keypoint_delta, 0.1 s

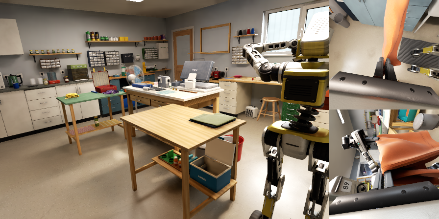R 1143 145 1231, -89 20 42, 26 96 10, 4. L 1002 149 1383, 48 85 -19, -71 26 -66, 6. Base. Camera 549, -1 27 96, 100 5 0

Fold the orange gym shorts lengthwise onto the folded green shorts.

R499500501502504500499496499 L499499501504499502497501496 B505500530
